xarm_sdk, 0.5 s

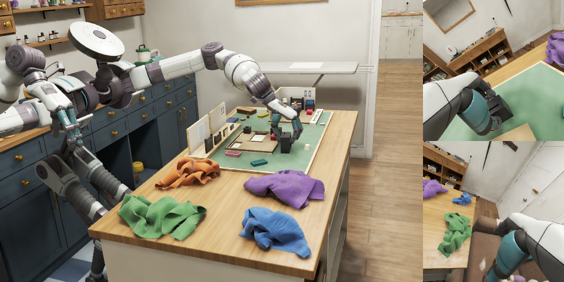R 523 -605 300, 1 1 -100, 93 -36 1, 119, tips 21 -14 152, 30 130 154, 6 130 155. L 956 163 68, 1 -1 -100, -99 -14 0, 33, tips 22 -32 153, 34 -85 154, 9 -85 154. Base. Camera 1431 -1428 670, -43 83 -34, 90 44 -7
right.set_servo_cartesian([523.2, -604.9, 300.0, 179.6, -0.5, 69.0])
right.set_gripper_position(850)
right.move_thumb(21.3, -13.6, 151.9)
right.move_index(29.9, 129.6, 153.6)
right.move_middle(5.8, 130.3, 154.5)
left.set_servo_cartesian([955.5, 162.8, 67.7, -179.7, -0.7, -82.1])
left.set_gripper_position(232)
left.move_thumb(21.5, -31.8, 152.9)
left.move_index(33.6, -84.9, 154.5)
left.move_middle(8.7, -84.6, 153.9)
base.move(0.0, 0.0, 0.0)

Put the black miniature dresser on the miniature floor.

right.set_servo_cartesian([523.3, -604.9, 299.9, 179.6, -0.5, 69.0])
right.move_thumb(21.2, -13.5, 151.9)
right.move_middle(5.7, 130.2, 154.5)
left.set_servo_cartesian([920.6, 157.3, 94.2, -178.3, 0.0, -83.1])
left.set_gripper_position(113)
left.move_thumb(22.4, -48.5, 149.2)
left.move_index(32.7, -77.4, 153.0)
left.move_middle(8.8, -76.5, 151.8)
base.move(-0.1, 0.2, 0.0)
